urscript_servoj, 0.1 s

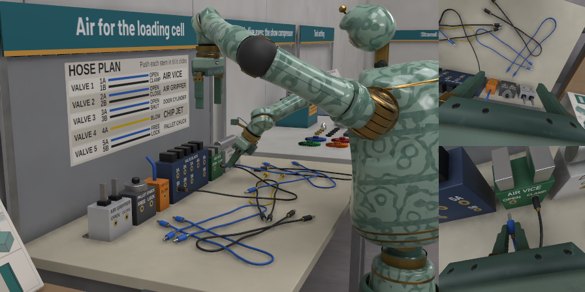R joints 103 44 -113 93 -138 56 51, 644 -252 72, 57 3 -82, 3 -100 -1, 14. L joints 133 37 -100 84 162 -129 95, 517 218 360, 0 0 -100, 0 100 0, 110. Torso joints 273. Base. Camera -88 1547 532, 39 -90 -20, -92 -40 0
servoj([1.7897, 0.7689, -1.9756, 1.6264, -2.4012, 0.9760, 0.8818]) # right
rq_move(222) # right
servoj([2.3210, 0.6442, -1.7368, 1.4684, 2.8196, -2.2568, 1.6495]) # left
rq_move(0) # left
set_torso([0.273])
set_base([0.000, 0.000, 0.0000])

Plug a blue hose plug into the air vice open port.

servoj([1.7435, 0.7415, -1.9696, 1.5499, -2.4174, 0.9531, 0.9011]) # right
rq_move(238) # right
servoj([2.3212, 0.6450, -1.7369, 1.4693, 2.8201, -2.2568, 1.6497]) # left
set_base([0.000, 0.000, 0.0003])
